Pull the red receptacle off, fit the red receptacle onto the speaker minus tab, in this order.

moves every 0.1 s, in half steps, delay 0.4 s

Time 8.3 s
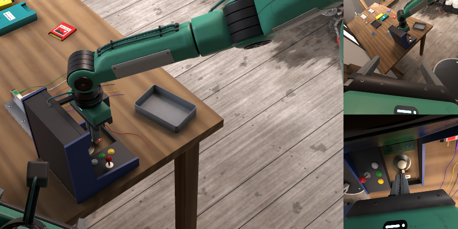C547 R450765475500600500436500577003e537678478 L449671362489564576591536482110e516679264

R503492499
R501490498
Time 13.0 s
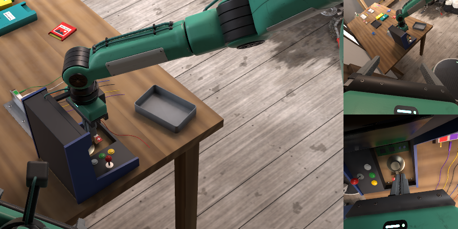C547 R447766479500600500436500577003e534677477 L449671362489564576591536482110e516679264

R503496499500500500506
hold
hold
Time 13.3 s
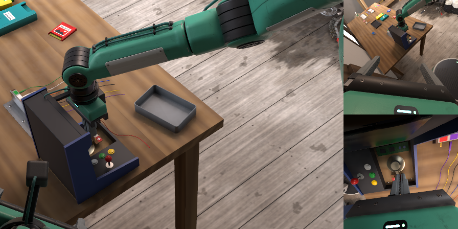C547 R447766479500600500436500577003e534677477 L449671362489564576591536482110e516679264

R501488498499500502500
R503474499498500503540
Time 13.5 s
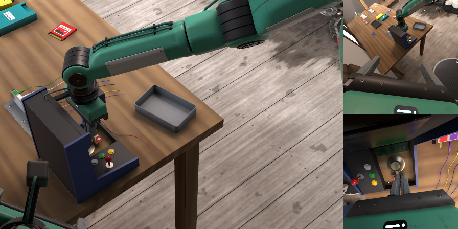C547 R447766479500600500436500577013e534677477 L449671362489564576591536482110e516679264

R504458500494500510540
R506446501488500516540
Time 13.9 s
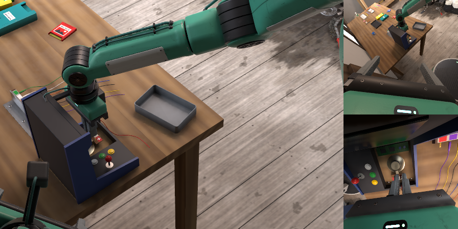C547 R447765479500600500436500577008e534677477 L449671362489564576591536482110e516679264

R517432510482500522500
R519438511485500517500
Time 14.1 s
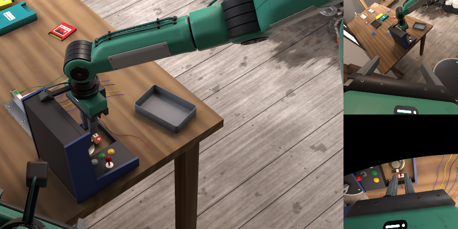C547 R447761479496600498436500577029e538677480 L449671362489564576591536482110e516679264

R516454512490500508500
R513468510495500504500
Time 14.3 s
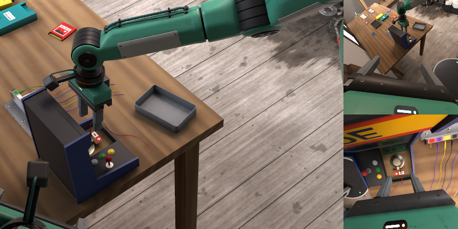C547 R448754479489599491436500577059e544676485 L449671362489564576591537482110e516679264

R510482503
hold
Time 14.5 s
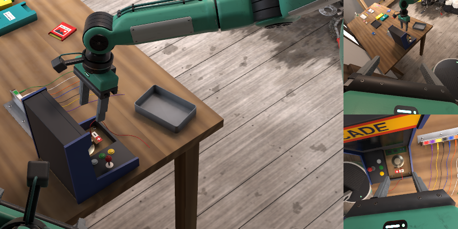C547 R450747481481597485436499577060e551674490 L449671362489564576591536482110e516679264

hold
R501498498
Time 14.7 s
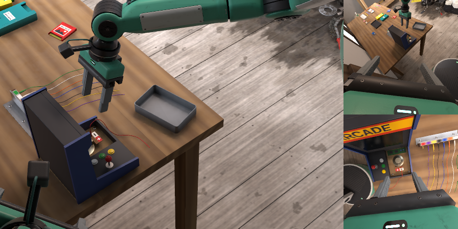C547 R451741482477595481437500577060e556673493 L449671362489564576591537482110e516679264

hold
hold
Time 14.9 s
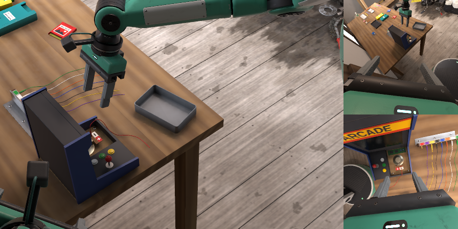C547 R452739483476595480437500577060e557672495 L449671362489564576591536482110e516679264

hold
hold
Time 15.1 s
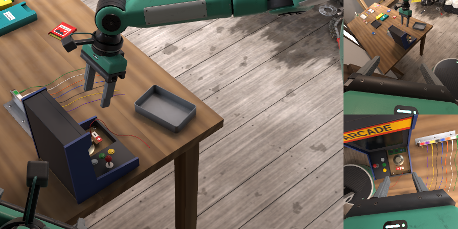C547 R452739483476595480437500577060e557672495 L449671362489564576591536482110e516679264

hold
hold
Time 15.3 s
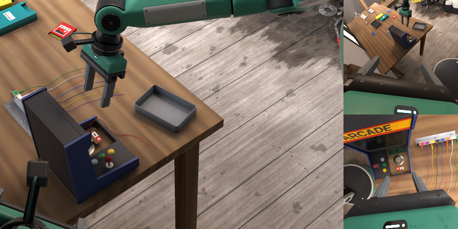C547 R452739483476595480437500577060e557672495 L449671362489564576591537482110e516679264

hold
hold
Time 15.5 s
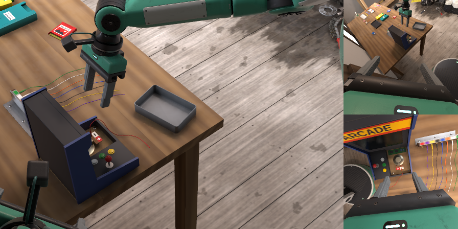C547 R452739483476595480437500577060e557672495 L449671362489564576591537482110e516679264

hold
hold
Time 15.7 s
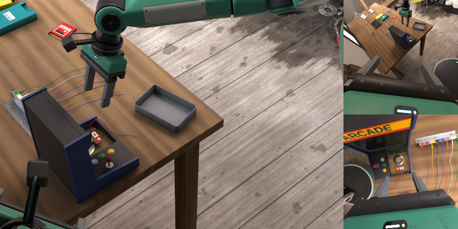C547 R452739483476595480437500577060e557672495 L449671362489564576591537482110e516679264

done
